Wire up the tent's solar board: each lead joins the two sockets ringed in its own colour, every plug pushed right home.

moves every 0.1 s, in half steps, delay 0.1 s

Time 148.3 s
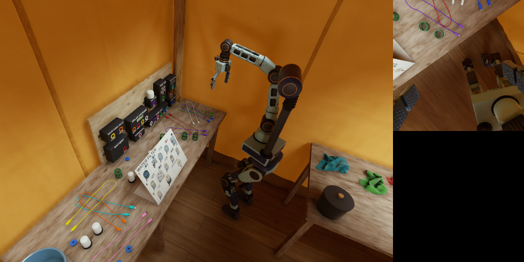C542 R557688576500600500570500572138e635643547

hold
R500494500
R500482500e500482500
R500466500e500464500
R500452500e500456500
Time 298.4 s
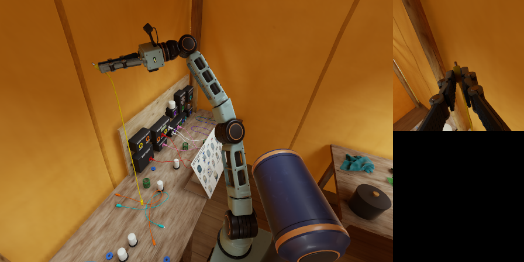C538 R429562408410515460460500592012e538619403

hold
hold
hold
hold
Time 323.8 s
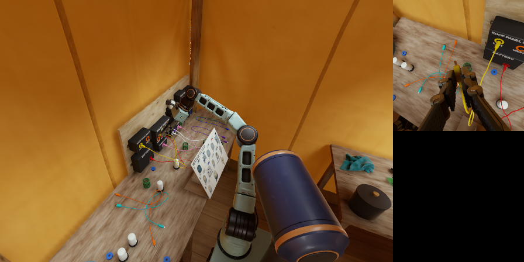C538 R462679472444581484473500596011e564644425

hold
B500499500
B500496500
B500493500
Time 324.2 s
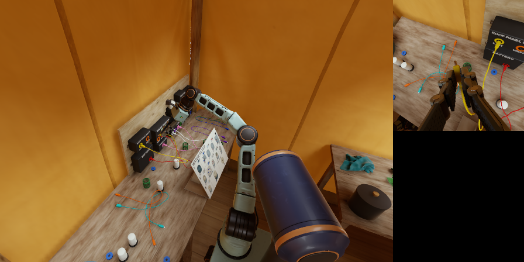C538 R462679472444581484473500596011e564644425

B500489500
B500485500
B500482500
B500479500
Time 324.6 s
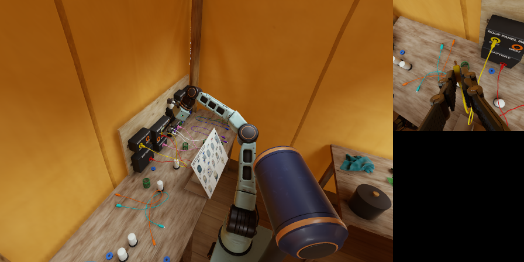C538 R463679476444581484473500596011e566644430

B500475500
B499473500
B499471500
B500468500
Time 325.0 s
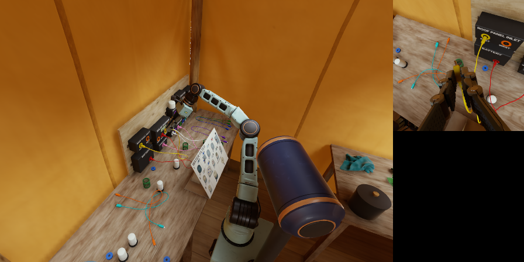C538 R468679486444581484473500596011e570644439

B500466500
B500465500
B500463500
B499462500
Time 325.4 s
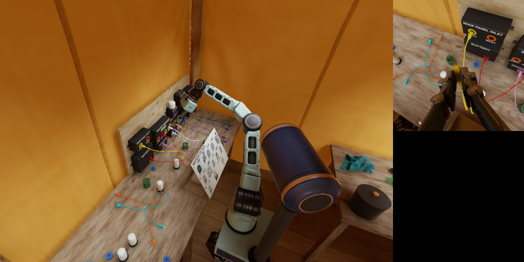C538 R474679499444581484473500596011e576644452

B499462500
B500462500
B500462500
B500462500
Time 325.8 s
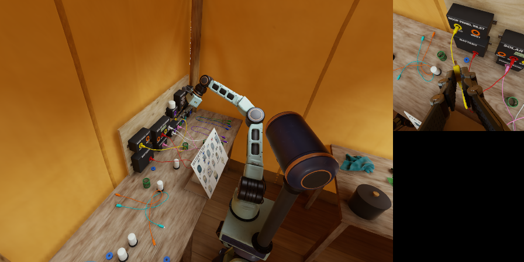C538 R481679514444581484473500596011e583644468

B499463500
B499464500
B500465500
B500467500
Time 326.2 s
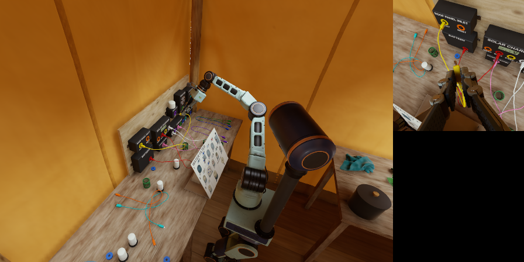C538 R488679529444581484473500596011e590644482

B500470500
B500472500
B500475500
B500478500
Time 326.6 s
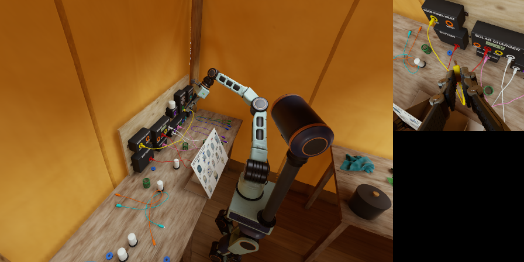C538 R493679542444581484473500596011e595644495

B500481500
B499484500
B499487500
B500491500
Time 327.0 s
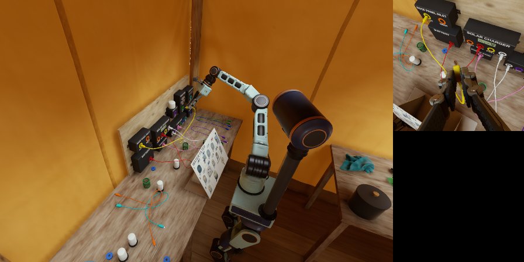C538 R497679550444581484473500596011e599644503

B500495500
hold
hold
hold
